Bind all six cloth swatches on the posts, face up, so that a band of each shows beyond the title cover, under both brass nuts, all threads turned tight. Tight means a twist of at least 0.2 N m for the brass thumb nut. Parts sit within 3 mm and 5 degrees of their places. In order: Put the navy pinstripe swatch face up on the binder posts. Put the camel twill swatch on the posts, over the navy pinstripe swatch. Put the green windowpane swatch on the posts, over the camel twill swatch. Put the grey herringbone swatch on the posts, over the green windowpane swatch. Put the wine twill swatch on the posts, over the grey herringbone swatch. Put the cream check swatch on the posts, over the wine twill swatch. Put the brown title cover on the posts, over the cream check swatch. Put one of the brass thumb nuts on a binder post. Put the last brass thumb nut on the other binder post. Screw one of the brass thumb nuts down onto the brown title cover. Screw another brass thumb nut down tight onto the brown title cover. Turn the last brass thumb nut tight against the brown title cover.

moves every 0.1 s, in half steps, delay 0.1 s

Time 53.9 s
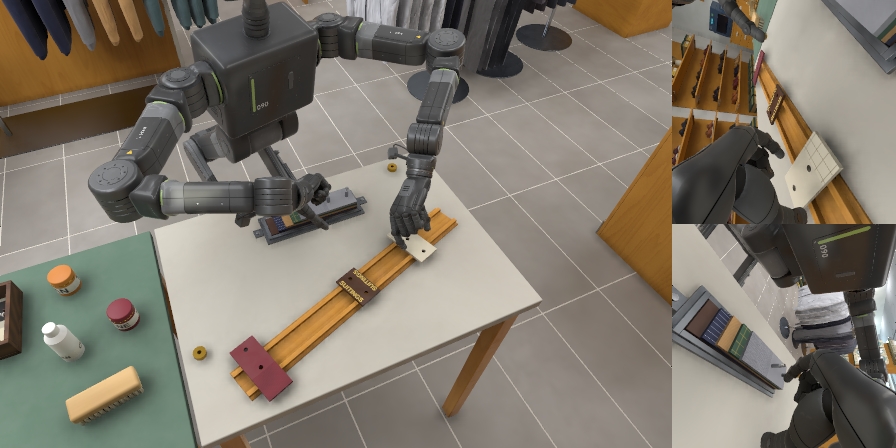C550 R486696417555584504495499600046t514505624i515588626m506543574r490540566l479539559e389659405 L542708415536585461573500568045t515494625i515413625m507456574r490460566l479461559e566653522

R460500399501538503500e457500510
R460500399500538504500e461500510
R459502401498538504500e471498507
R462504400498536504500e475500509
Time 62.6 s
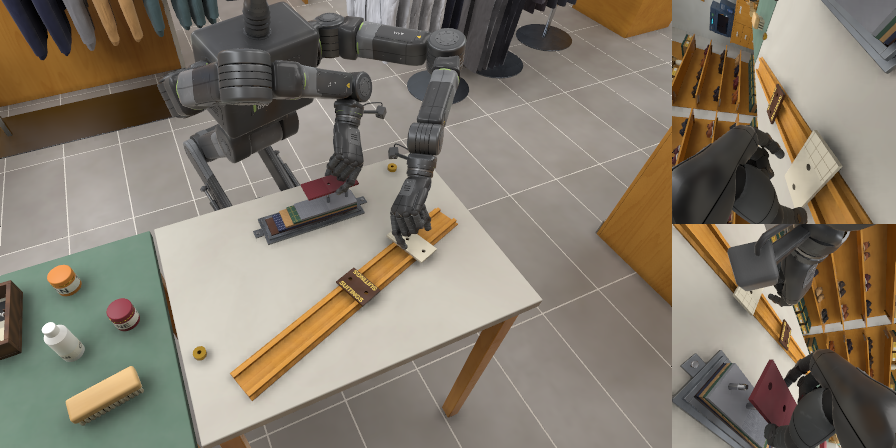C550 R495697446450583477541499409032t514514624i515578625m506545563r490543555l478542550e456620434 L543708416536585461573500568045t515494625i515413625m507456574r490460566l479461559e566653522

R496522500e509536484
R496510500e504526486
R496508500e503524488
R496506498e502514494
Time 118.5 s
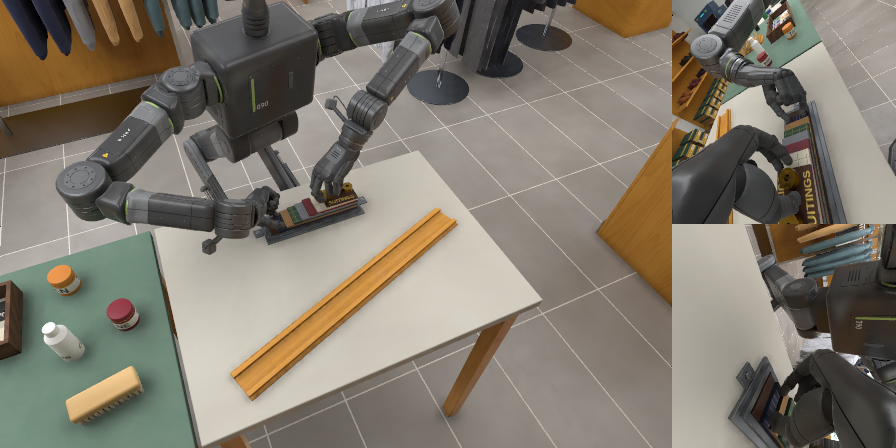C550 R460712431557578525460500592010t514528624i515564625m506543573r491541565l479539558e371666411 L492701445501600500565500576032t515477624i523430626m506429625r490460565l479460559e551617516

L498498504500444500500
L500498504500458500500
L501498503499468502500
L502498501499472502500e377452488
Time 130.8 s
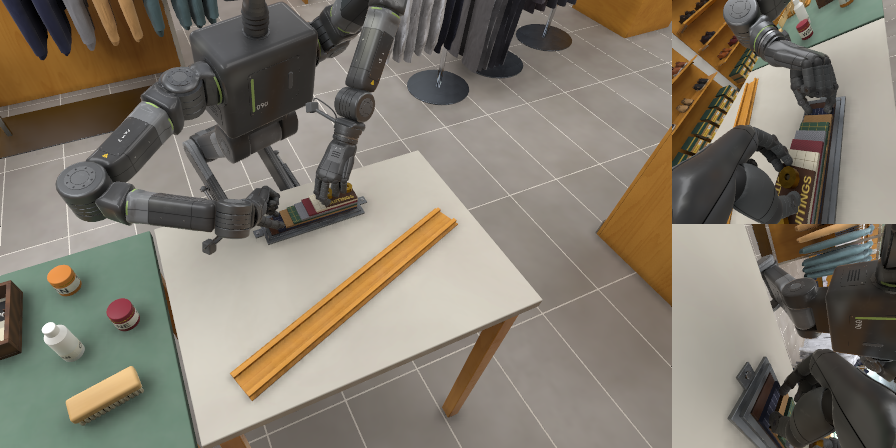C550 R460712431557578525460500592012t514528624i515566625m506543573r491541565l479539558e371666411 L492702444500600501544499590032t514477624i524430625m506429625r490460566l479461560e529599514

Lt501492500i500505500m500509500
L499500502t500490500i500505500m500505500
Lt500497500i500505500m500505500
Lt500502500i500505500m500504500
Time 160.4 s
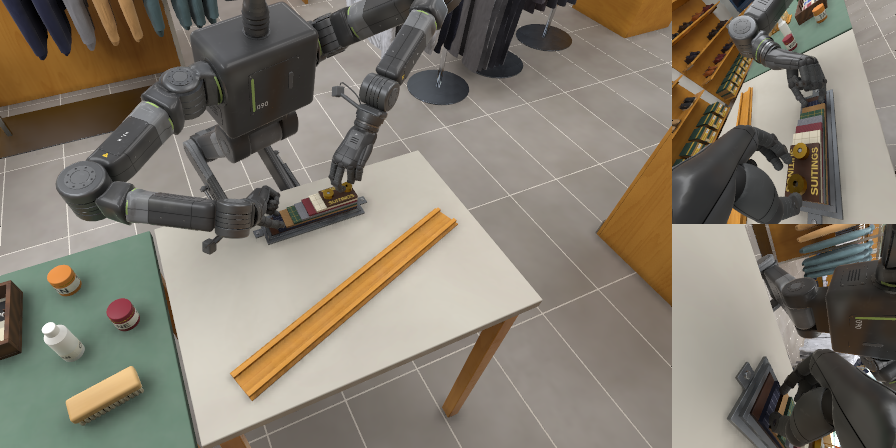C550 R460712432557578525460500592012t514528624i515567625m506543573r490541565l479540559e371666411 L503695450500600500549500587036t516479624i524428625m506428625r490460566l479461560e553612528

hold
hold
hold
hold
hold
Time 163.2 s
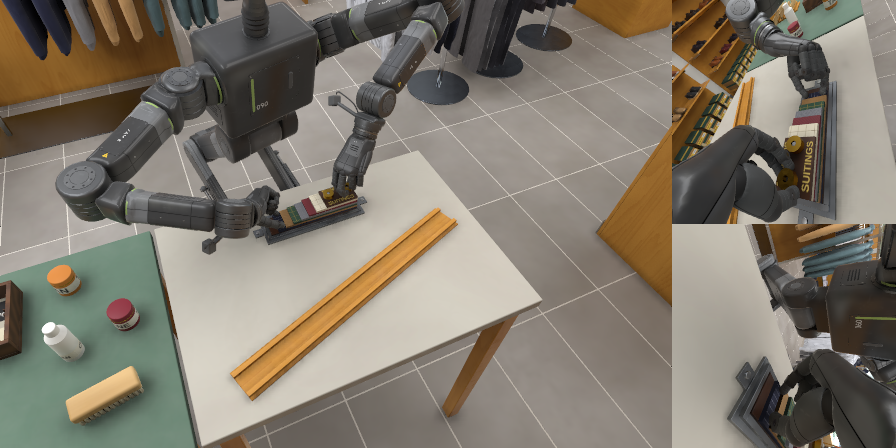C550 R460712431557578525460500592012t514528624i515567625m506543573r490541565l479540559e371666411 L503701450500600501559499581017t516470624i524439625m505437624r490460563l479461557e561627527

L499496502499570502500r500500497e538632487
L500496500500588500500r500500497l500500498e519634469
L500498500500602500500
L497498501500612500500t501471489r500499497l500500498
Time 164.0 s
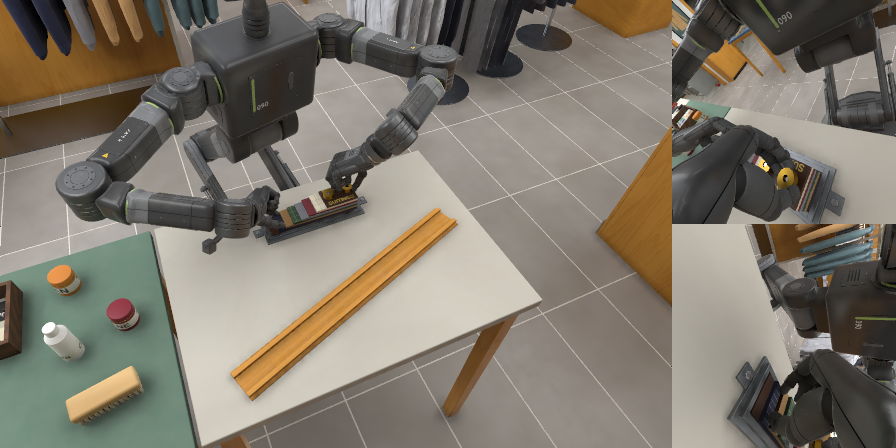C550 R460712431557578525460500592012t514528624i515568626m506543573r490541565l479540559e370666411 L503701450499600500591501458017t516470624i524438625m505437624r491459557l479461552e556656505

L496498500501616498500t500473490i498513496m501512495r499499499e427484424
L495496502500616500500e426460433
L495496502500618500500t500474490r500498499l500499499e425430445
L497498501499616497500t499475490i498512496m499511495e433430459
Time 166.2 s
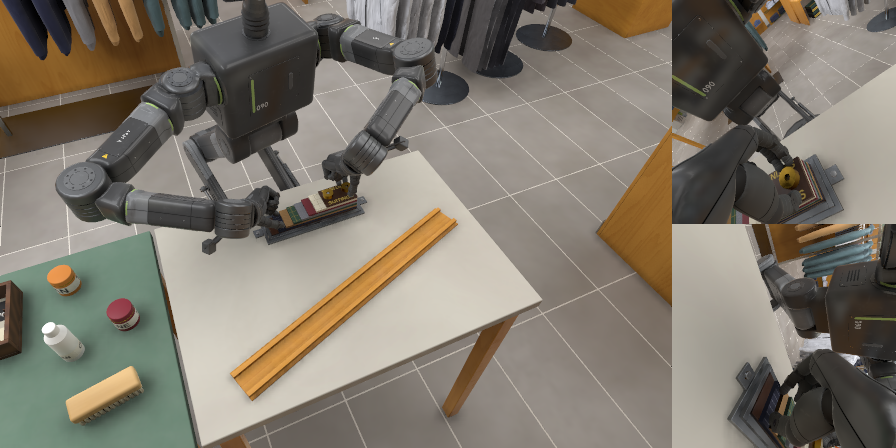C550 R459712431557578525460500592012t514528624i515567625m506543573r490541565l479540559e371666411 L502701449500600501562501422032t515477624i524430625m507430626r490458559l478461554e548644497

L501498503498388499500r500500504l500500502e565486579
L501498503498388499500r500500502e558474585
L501500503500386500500r500500502l501500502
L501498503498386499500r500500502e534448581
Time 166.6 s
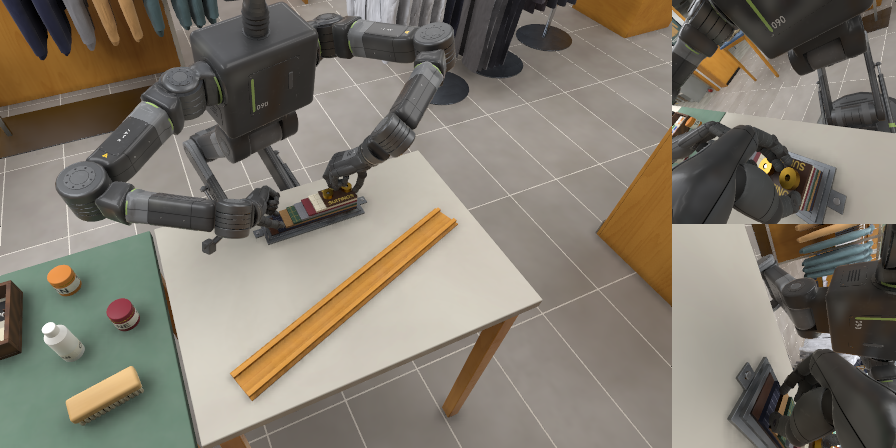C550 R459712432557578525460500592012t514528624i515567625m506543573r490541565l479540559e370666411 L503701449500600501599500489032t515477624i523430625m507430626r490459564l478461557e559640513

L501498503498386499500r500500502l500500502
L499498502498390499500r500501501l500500502e486398555
L497498501500398500500e447368528
L495498502500408500500
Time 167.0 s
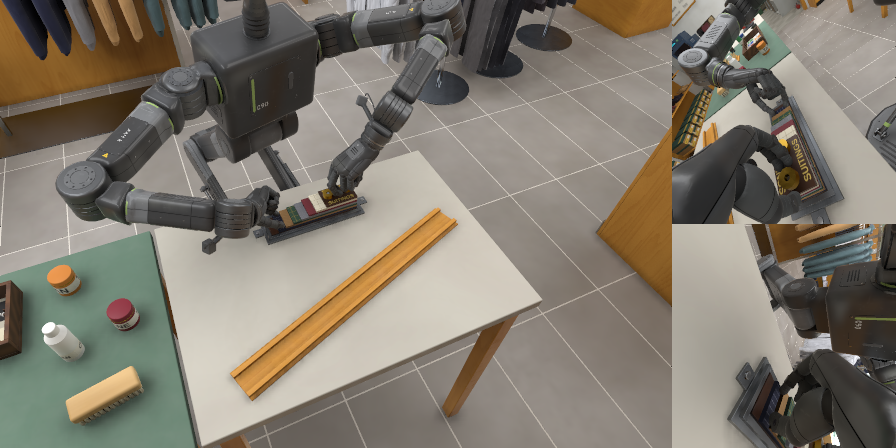C550 R460712432557578525460500592012t514528624i515567625m506543573r490541565l479540559e370666411 L503701450500600501578499563032t515477624i523430625m507430626r490459566l478461559e557620525

L499498502500422500500
L502496501497454501500
L504496502497482501500
hold
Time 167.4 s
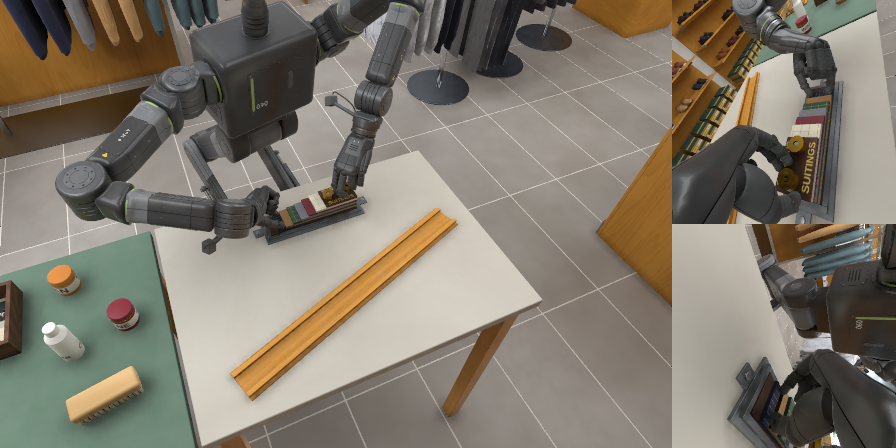C550 R459712431557578525460500592013t514528624i515567625m506543573r490541565l479540559e371666411 L502701450500600501544500590032t515477624i523430625m507430626r490460566l478461559e539600522

hold
L500500500t500499500i500501500m500502500
Lt500493500i500505500m500506500
Lt500490500
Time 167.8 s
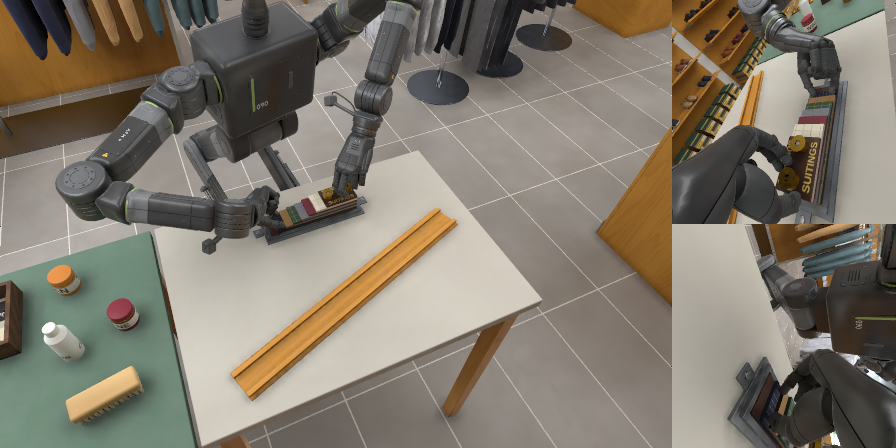C550 R459712431557578525460500592013t514528624i515567625m506543573r490541565l479540559e371666411 L503701450499600500543500590031t515476624i523430625m507431626r490460566l478461559e538600522

Lt500495500i500505500m500506500
Lt500501500i500505500m500505500
L499498502500506500500t500499499i500503500m500501499
L496500500500538500500t501486496i499504498m499505497r500500499l500500499e587576514
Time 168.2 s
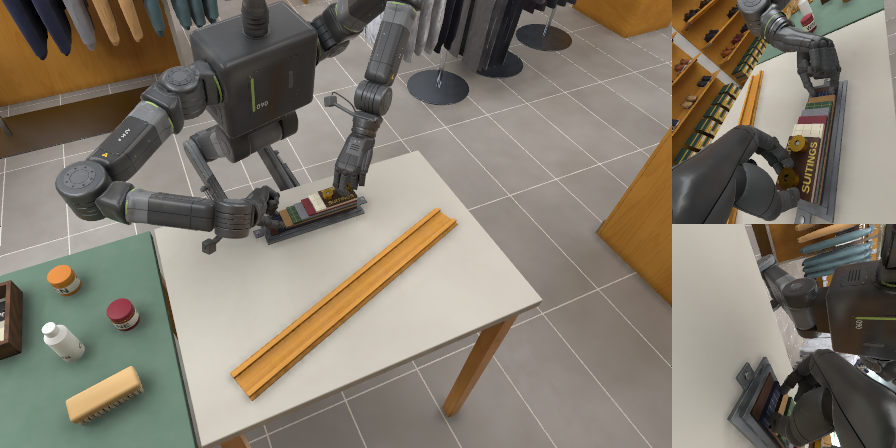C550 R459712431557578525460500592013t514528624i515567625m506543573r490541565l479540559e371666411 L503701450499600500543500590022t515473625i524436626m507436626r490460566l478461559e539600522

L499500502500572500500t502474492i499508497m499510495r500500497l501500497
L506498502499594502500t504466487i498512495m499513494e626676509
L506496500499602502500t503468487r500500497
L501498498500610500500t502471488i498513495m500514494r500500497l501500498e524612453
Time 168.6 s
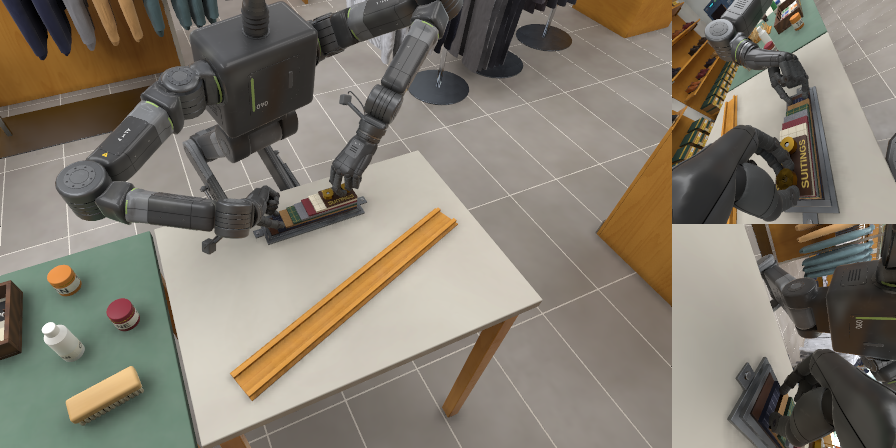C550 R460712431557579525460500592013t514528624i515567625m506543573r490541565l479540559e370666411 L503702450500600501581499559017t517469624i523438625m506437625r490460563l479461557e561630523

L498498499499612502500t501471488m500515494l501500498
L498496499499616502500t500472488i498514495r500500497l500500498e467552417
L498498499499616502500r500500497l500500498
L496498500500616500500t500473489i498513496m499514494l500500498e439520412
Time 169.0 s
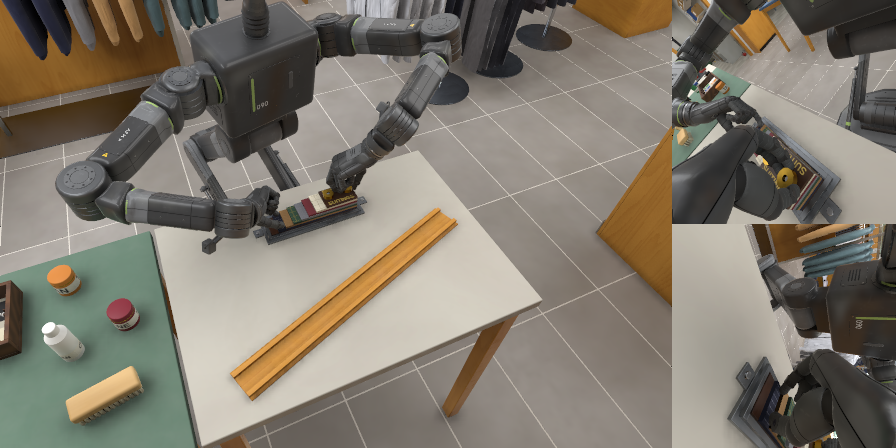C550 R460712431557578525460500592013t514528624i515567625m506543573r490541565l479540559e370666411 L503702450500600500599500484017t517469624i523438625m506437625r490460560l479461554e557643509

L496496500500616500500
L496496500500614500500t499474490i499512496r500499498l500499498e429504425
L495498502500614500500m500513495e429492436
L495498502500616500500t498476491i498511496m500512495e430482445
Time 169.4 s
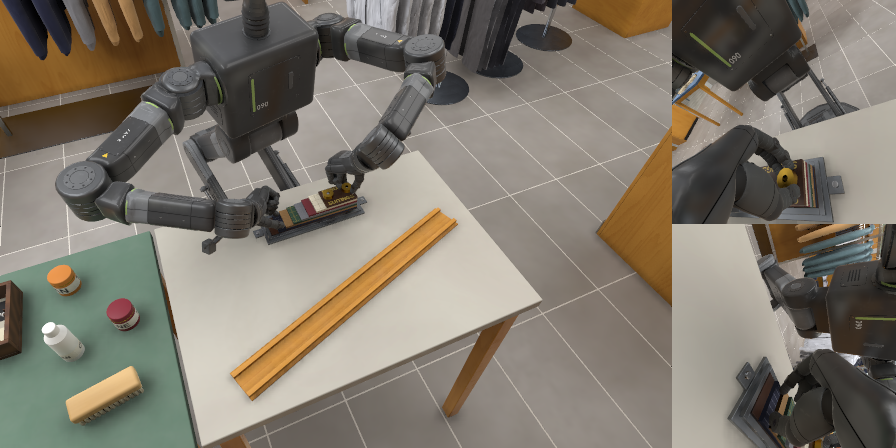C550 R460712431557578525460500592012t514528624i515568625m506543573r490541565l479540559e370666411 L503702450499600500558500418017t517469624i524438625m505437625r491460558l479460552e544644494

L495496502501616498500r499499499l500499499
L497496503501616498500t498477491i498510496m500511495
L495498502500618500500t498478492r499498499e463482480
L497496503500592500500l500499500
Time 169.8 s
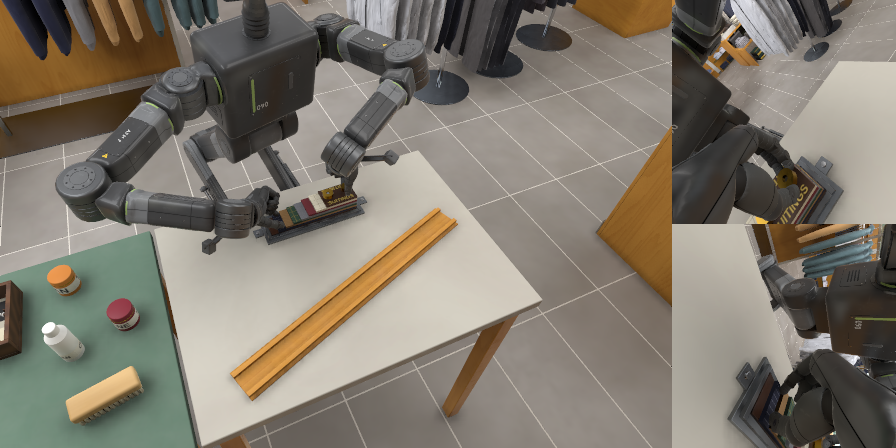C550 R459712431557578525460500592012t514528624i515568625m506543573r490541565l479540559e370666411 L503702450499600500481500402017t516470624i523438625m506437625r490459556l478459551e535642488

L497496503501548498500t498476491m500512495
hold
Lt499475490i498511496
L497496503498502499500
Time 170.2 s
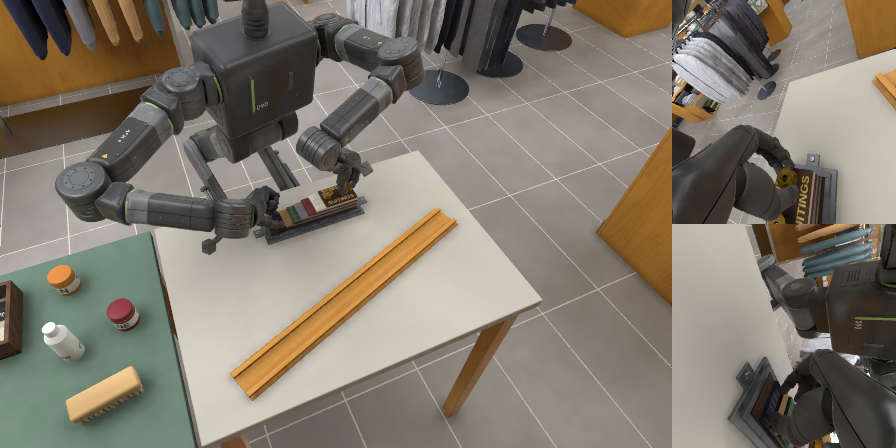C550 R459712431557578525460500592012t514528624i515568625m506543573r490541565l479540559e370666411 L503702449500600501452501412017t515469624i524438624m507436625r490457556l478458551e533641487

hold
Lt500474490m499513494
L497496503500500500500t499480493i499509497m499510496
Lt500493498i500503499m500504499
L497496503500494500500t500501500i500499500m500499500
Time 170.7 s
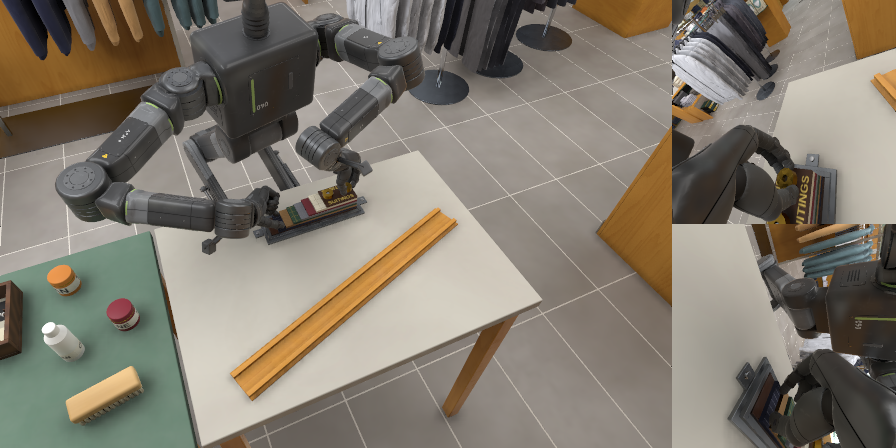C550 R459712431557578525460500592012t514528624i515568625m506543573r490541565l479540559e370666411 L503702449500600501451500413017t515469624i524438624m507436625r490457556l478458551e533640487

L497496503498456499500t500501500m500499500
L498498504498414499500t500501500i499498500m500498500e515512506
L501500503500390500500t500502500i500498500m500498500e526508515
L501498503500386500500t500506500i500495500m500495500r500501501l500501501
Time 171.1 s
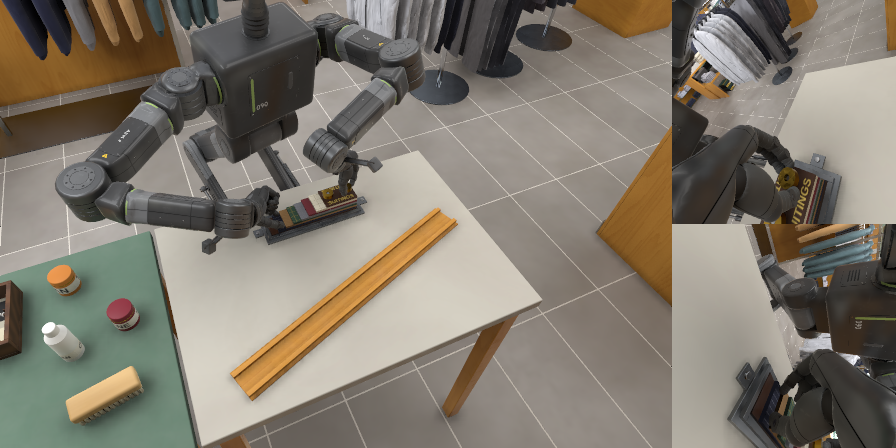C550 R459712431557578525460500592013t514528624i515567625m506543573r490541565l479540559e371666411 L503701450500600500488500401023t515472624i524435625m507434626r490457556l478458551e536642489

L501498503500384500500i500493500r500503503l500500503
L501498503500386500500i500495501r500502506l500501504
L501498503500388500500t500501500i500499501m499500500r500501504l501502506e563504557
L499498502500386500500r500500503e564490570
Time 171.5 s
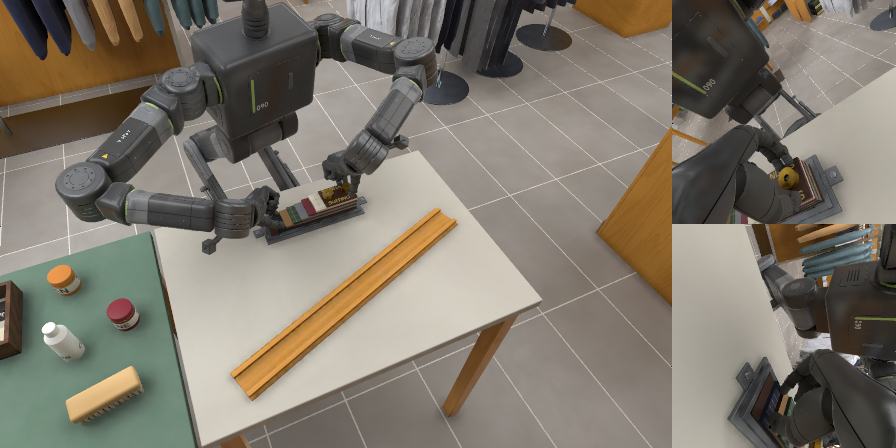C550 R459712431557578525460500592013t514528624i515567625m506543573r490541565l479540559e370666411 L503702450500600500563500422033t515477624i524429625m507429626r490460560l478459554e548644498

L501498503500384500500r500500502l500500502
L501498503499386502500r500500502l500500502e560478585
L501498503498388499500r500500502
L501498503498386499500r500500502e533444583
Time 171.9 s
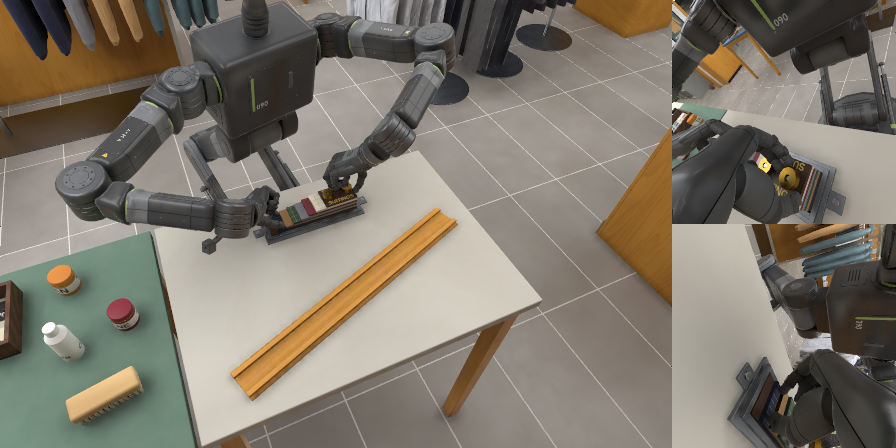C550 R459712432557578525460500592013t514528624i515567625m506543573r490541565l479540559e370666411 L503702450500600501600500492032t515477624i524430626m506430626r490460563l478460558e559640514

L499498502498388499500m500499500r500500502
L499500502498392499500m500498500r500500502e484396554
L497500501500398500500
L496498500500406500500e389334497
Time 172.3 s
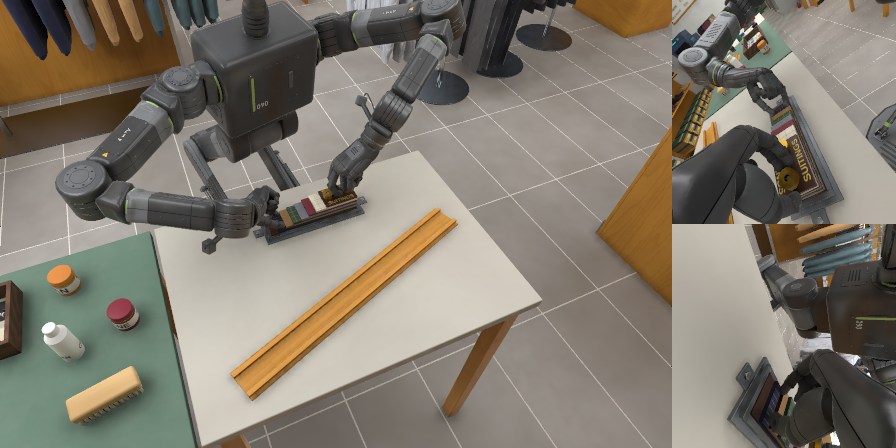C550 R459712432557578525460500592013t514528624i515567625m506543573r490541565l479540559e370666411 L503702450501600501577499564033t515477624i524430626m506429626r490460566l478460559e557620525

L497496501497424501500
L502494501498456499500
L504496502
L504498502499496502500
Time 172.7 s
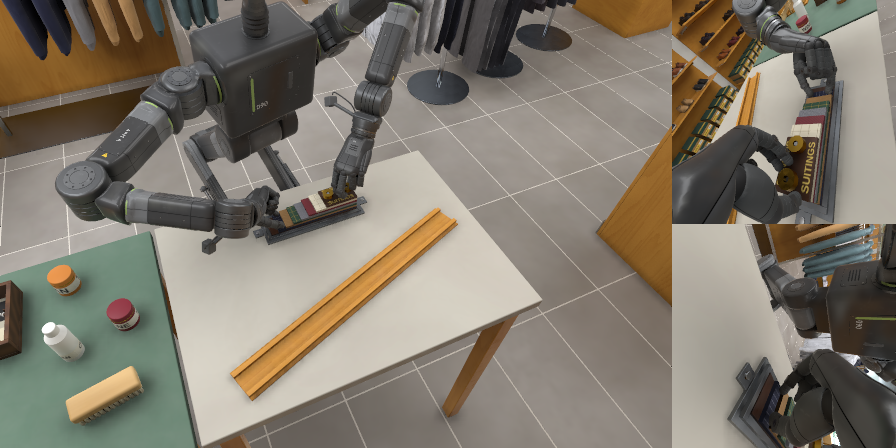C550 R459712431557578525460500592013t514527624i515567625m506543573r490541565l479540559e371666411 L502701450500600501543499590033t515477624i524430626m506429625r490460566l478460559e538600522

L504500502
hold
Lt500498500i500503500m500502500
Lt500493500i500506500m500508500
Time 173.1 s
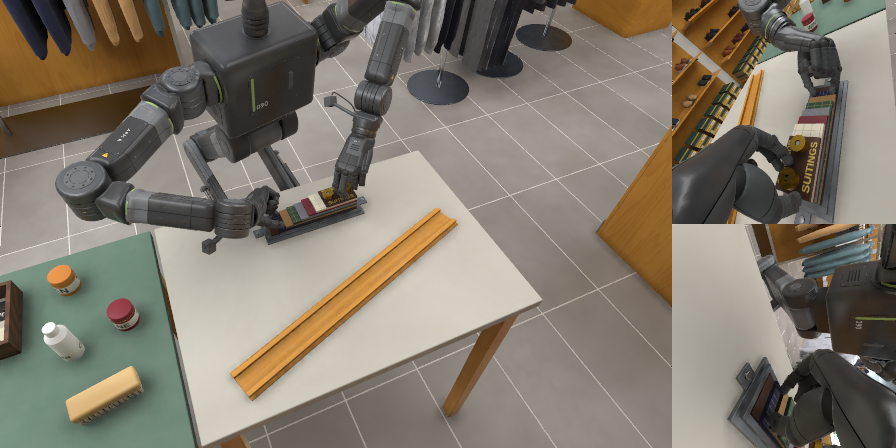C550 R459712431557578525460500592013t514528624i515567625m506543573r490541565l479540559e371666411 L503701450499600500542500591033t515477624i524430626m506429625r490460566l478460559e537599522

L499498502500502500500t500490500i500507500m500505500
Lt500495500i500507500m500506500
L501498503500500500500t500499499i499502499m500501499
Lt501489497i499506498m500506498r500500499l501500499
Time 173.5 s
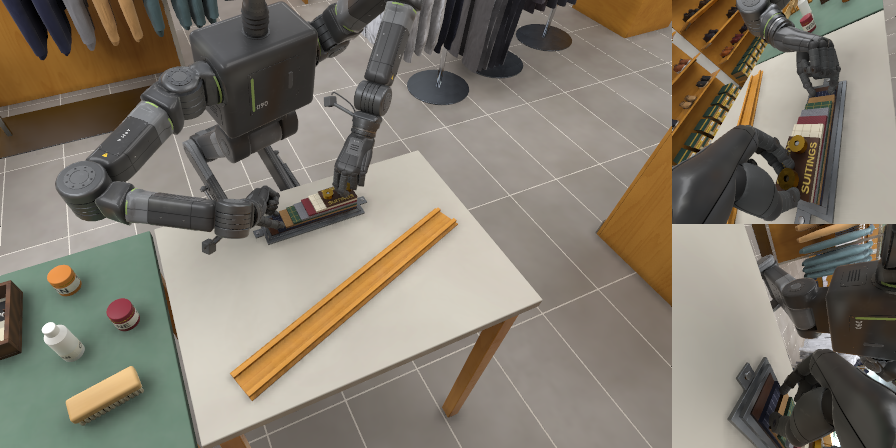C550 R459712431557578525460500592013t514527624i515567625m506543573r490541565l479540559e371666411 L502701450500600500543500590021t515472625i524437626m506436626r490460566l478460559e538600522

L501500503500502500500t502477492i498510496m499510496r500500497l501500498
L497500501500530500500t503470488i498515495m499514494e573560513
L498498499500564500500r500500497l501500497
L504498500499586502500t503470488i498514495m500513494r500500497e633670514
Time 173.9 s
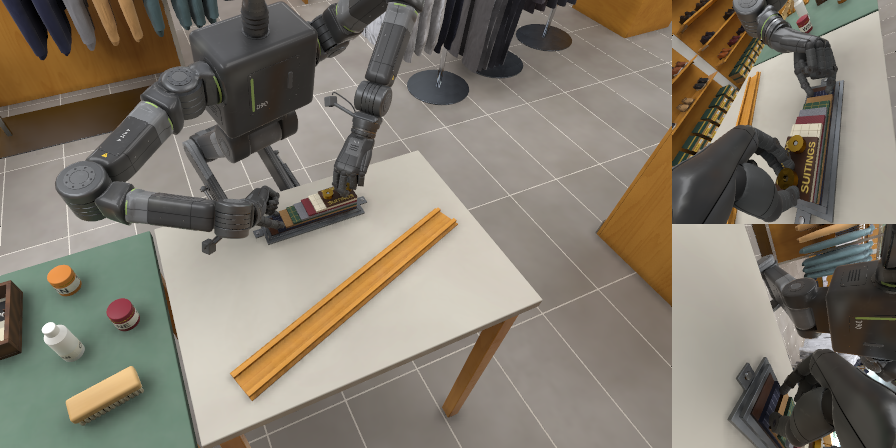C550 R459712431557578525460500592013t514527624i515567625m506543573r490541565l479540559e371666411 L502702450500600501554499584017t515470624i524439625m505438625r490460563l479460557e551612524

L504498500499600502500l501500498
L500498500499608502500t502471489r500500497l500500498e536624461
L499498502499612502500t501473489i497513495m500512495l500500498
L499498502499614502500t501474491i497512496r500499497l500500498e476564423
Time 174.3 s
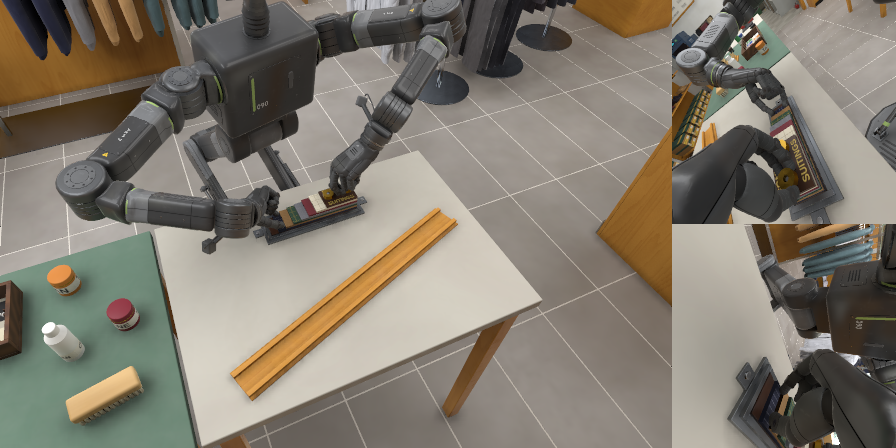C550 R459712431557578525460500592013t514527624i515567625m506543573r490541565l479540559e370666411 L503702450500600501595500530017t516470624i525439625m506438625r490460560l479460554e561638518

L499498502499616502500t501476491i497511496m500511496l500499498e457540415
L499498502499618502500t501477492i498511496r500499498l500499498
L497498501500616500500m499510496r500499498e436520415
L497498501500618500500t500478493l500499499
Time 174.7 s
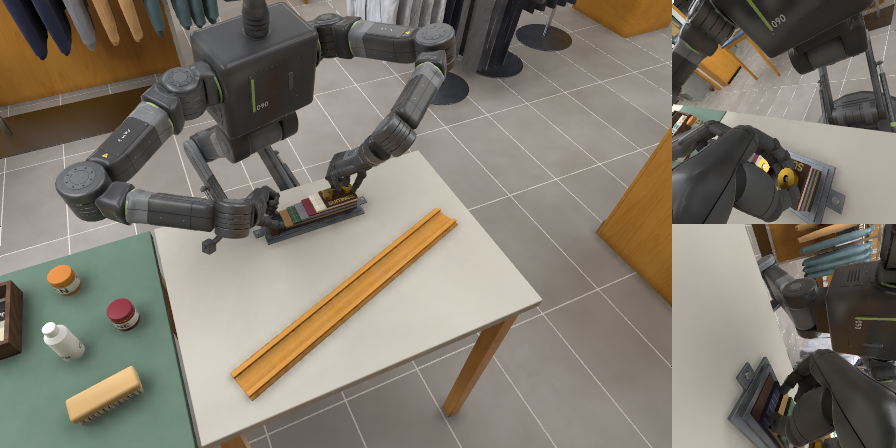C550 R459712431557578525460500592013t514528624i515567625m506543573r490541565l479540559e370666411 L503702450500600500588500453017t516470624i524439625m506437625r490459558l478459552e552645502

L497498503500618500500t500479493i498510497r500499499l500499499e425492430
L497498503500616500500r500498499
L497498503501614498500e437484454
L497498503501616498500
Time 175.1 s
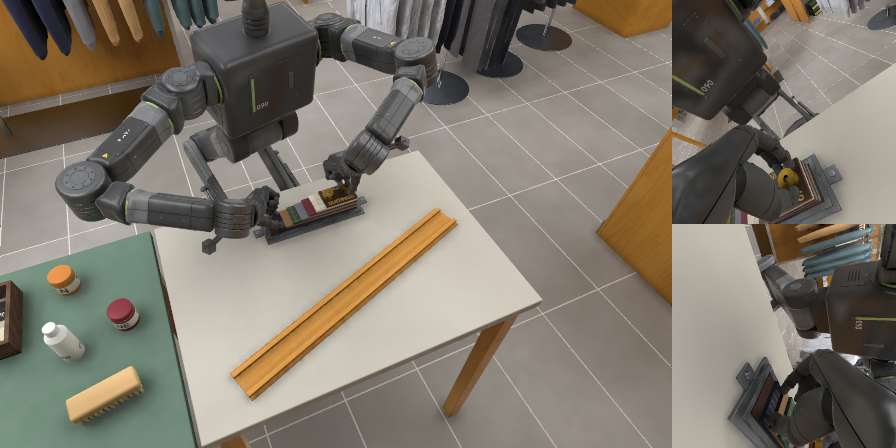C550 R459712431557578525460500592013t514528624i515567625m506543573r490541565l479540559e371666411 L503702450499600500527500404017t516470624i524438625m505437625r490458556l478458551e539644490

L497496501500616500500t500477492i498511496e460482477
L499496502500604500500e471478486
L498498504501564498500
hold
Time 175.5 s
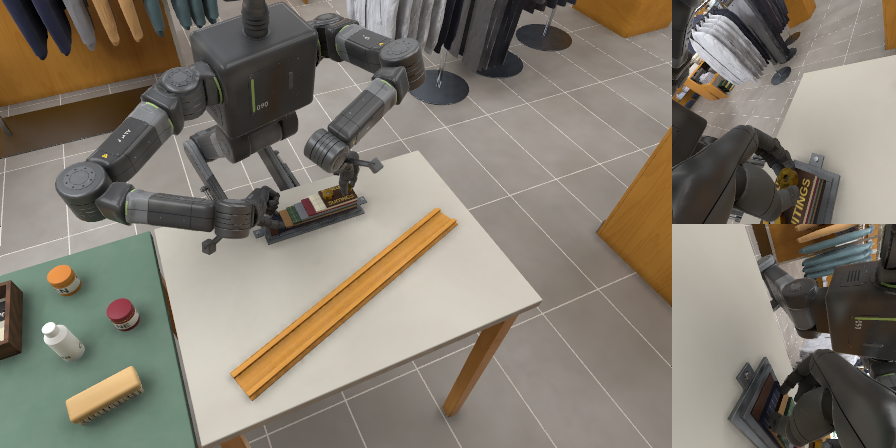C550 R459712431557578525460500592013t514528624i515567625m506543573r490541565l479540559e371666411 L503702449500600500455500411017t516470624i524438625m505437625r490457556l478458551e533640487

L499498502500504500500t499482494i498509497m500509496
Lt499483494m500508496
Lt499486496i499507498m500507497
Lt500494499i500503499m500503499
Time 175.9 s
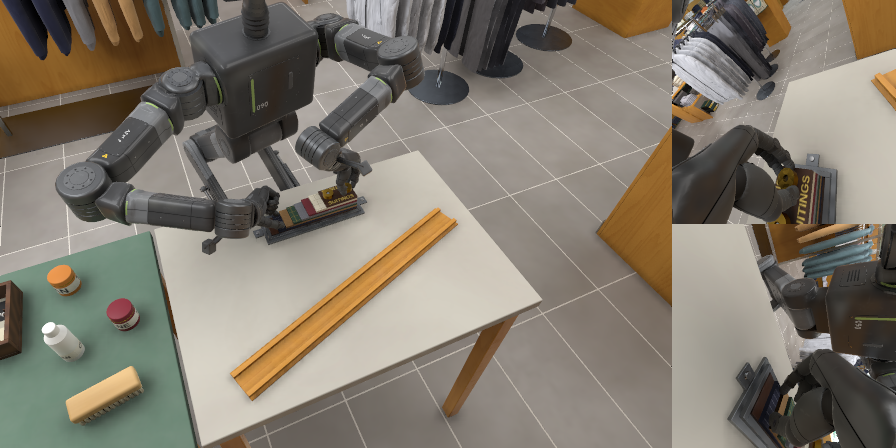C550 R459712431557578525460500592013t514527624i515567625m506543573r490541565l479540559e371666411 L503702449500600500451500413018t515470624i524438625m505437625r490457556l478458551e533640487

Lt501500500i501500500m500501500
L499496502500468500500t500501500i500499500m500499500
L499498502500424500500t500501500i499499500m500499500
L501498503500394500500t500502500i499498500m500498500e523514512
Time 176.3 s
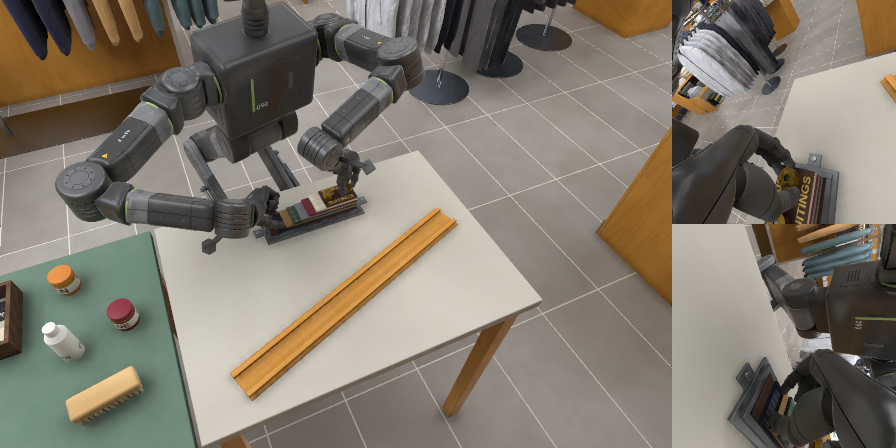C550 R459712431557578525460500592013t514527624i515567625m506543573r490541565l479540559e371666411 L503702450500600500473500404022t516472624i525436626m505435626r490457556l478458551e534642487

L501498503500388500500t500504500i499497500m500497500e534504523
L499498502500386500500t500505500i500494499m500495500r500500503l500502504
L501500503500384500500t500503500r500501504l500501503
L503498503500384500500i500497500m501498500r500502507l501502506
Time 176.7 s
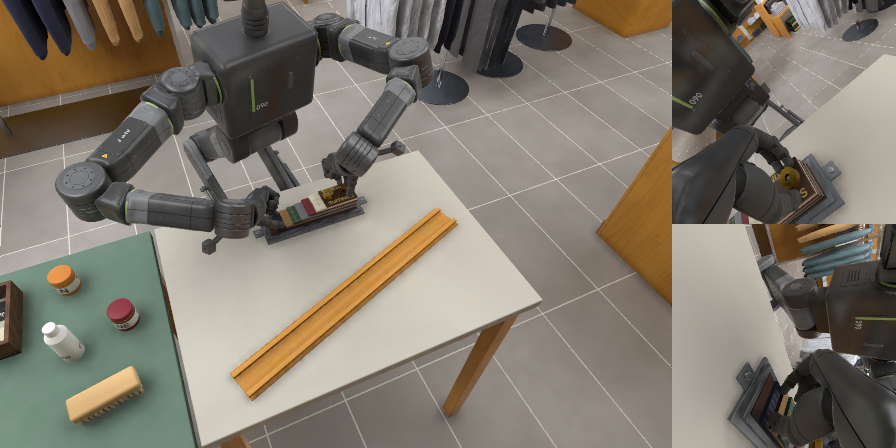C550 R459712431557578525460500592013t514528624i515567625m506543573r490541565l479540559e371666411 L502702449500600500550500413031t516476624i524430625m506430626r490458558l478460554e543644494

L503498503500386500500r500501504l501500503e567496567
L501498503499386502500t499500500r499499503l500500503
L501498503498386499500r500500502l500500502e561478584
L501498503498386499500r500500502e553470587
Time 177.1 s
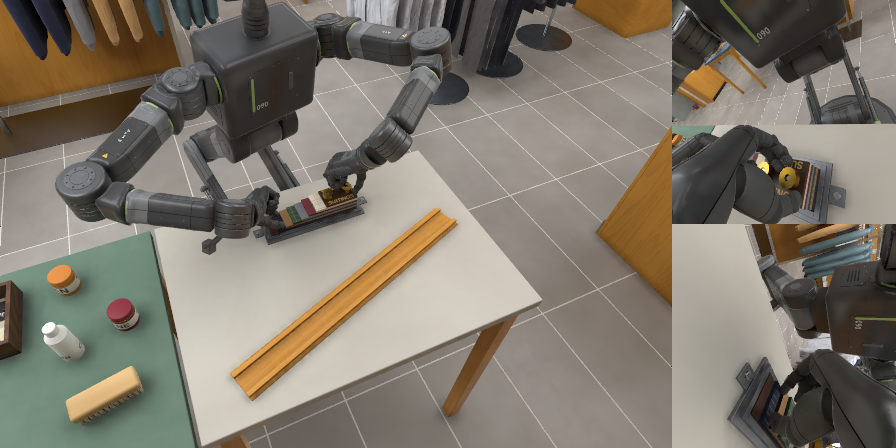C550 R459712431557578525460500592013t514528624i515567625m506543573r490541565l479540559e371666411 L503702449500600501597500476032t515477624i524430626m506430626r490458563l478460557e556642508

L500498504498386499500e537452583
L501498503497388501500r500501501l500500501e521436574
L499500502498390499500m499498500r500501501
L497500501500396500500r500501501e458376534
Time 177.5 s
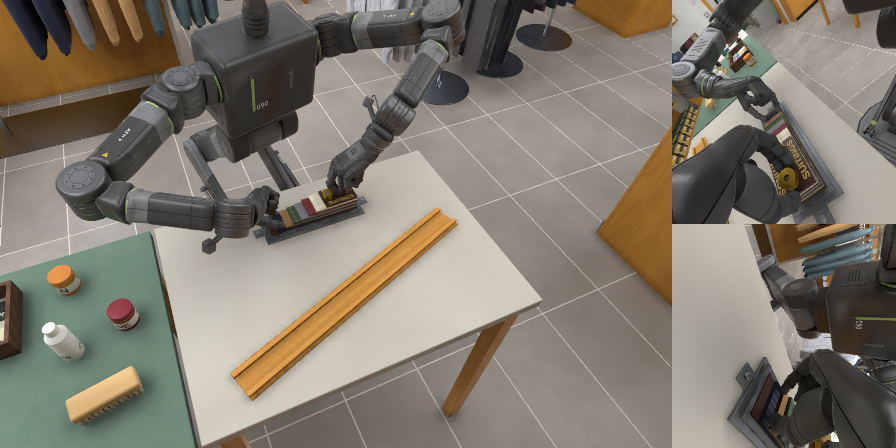C550 R459712432557578525460500592013t514527624i515567625m506543573r490541565l479540559e370666411 L503702450501600501586499552032t515477624i524430626m506430625r490459565l478460559e561629523

L496498500500404500500
L497496501500416500500r500500501l501501501
L501496503497446501500
L504496502497476501500m500501500
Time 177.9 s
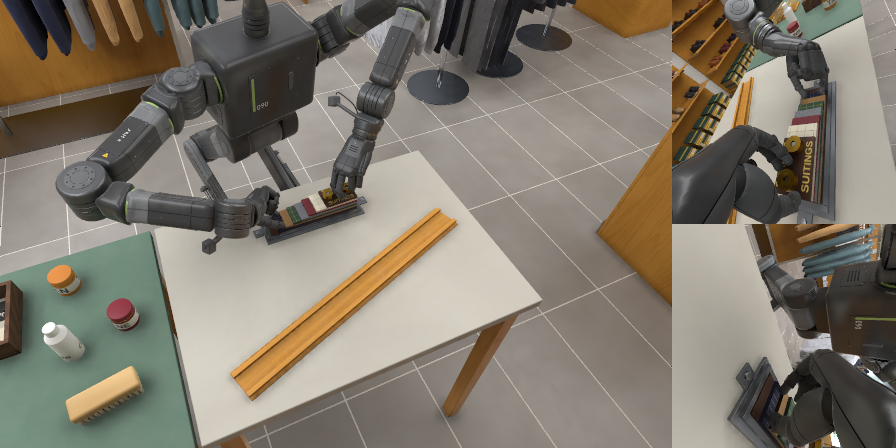C550 R459712431557578525460500592013t514527624i515567625m506543573r490541565l479540559e371666411 L502702450500600501545499589032t515477624i524430626m506429625r490460566l479461560e540601522

hold
hold
hold
Lt500495500i500506500m500505500
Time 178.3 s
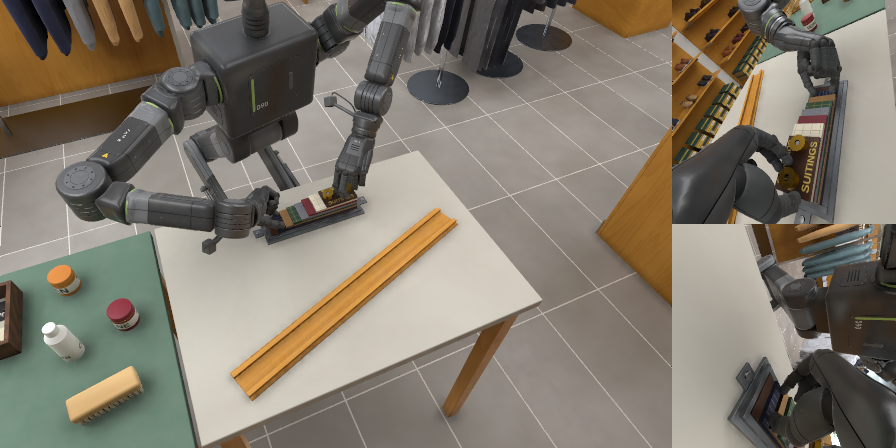C550 R459712431557578525460500592013t514527624i515567625m506543573r490541565l479540559e371666411 L503702450500600500542500591032t515477624i524430626m506430625r490460566l479461560e538600522

L499500502
Lt500495500i500506500m500505500
Lt500498500i500506500m500505500
Lt501500500i500502500m500502500
